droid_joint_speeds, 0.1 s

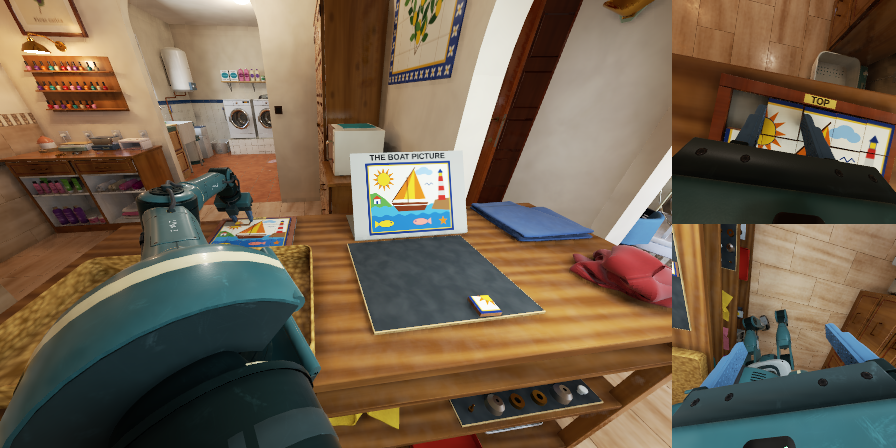R joints 162 36 -125 90 -37 106 -137, 357 -214 398, 0 0 -100, 0 -100 0, 110. L joints 95 98 -105 36 -81 58 -2, 189 892 37, 21 38 -90, 88 -48 0, 49. Torso joints 349. Base. Head 57 30. Camera 79 76 442, 47 73 -50, 84 -55 0

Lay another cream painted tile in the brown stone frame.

[0.00, 0.00, 0.00, 0.00, 0.00, 0.00, 0.00, 0.00, -0.01, 0.02, 0.02, 0.05, -0.03, 0.00, 0.04, 0.61, 0.000, 0.000, 0.000, 0.00, 0.00, 0.00]
